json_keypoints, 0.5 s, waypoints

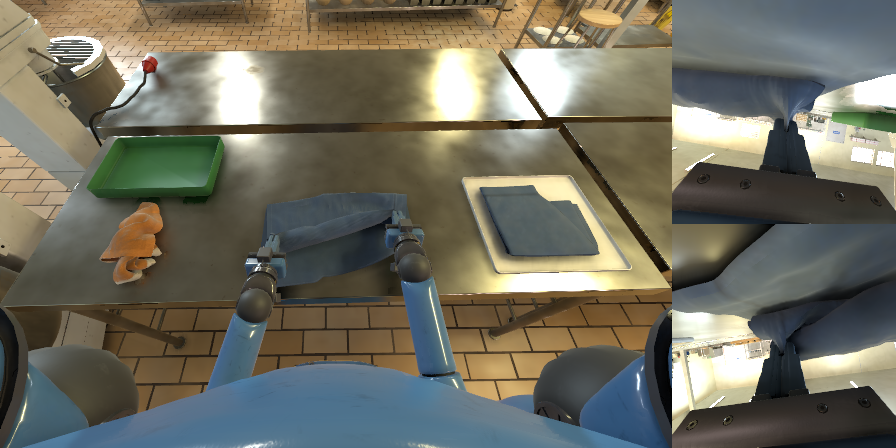R 561 -184 68, 93 0 -38, 0 100 0, 4. L 474 176 69, 93 0 -38, 0 100 0, 4. Base. Head 0 57. Camera 100 0 743, 54 0 -84, 0 -100 0
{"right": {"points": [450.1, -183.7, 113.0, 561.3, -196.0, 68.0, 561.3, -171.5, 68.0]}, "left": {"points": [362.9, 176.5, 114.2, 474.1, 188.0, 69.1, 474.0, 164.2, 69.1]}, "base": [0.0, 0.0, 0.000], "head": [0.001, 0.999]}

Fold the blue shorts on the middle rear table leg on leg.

{"right": {"points": [449.3, -183.6, 113.3, 560.5, -222.2, 68.3, 560.7, -145.3, 68.5]}, "left": {"points": [361.3, 176.3, 114.4, 472.7, 214.2, 69.5, 472.4, 137.8, 69.4]}, "base": [0.1, 0.0, 0.000], "head": [0.000, 0.999]}
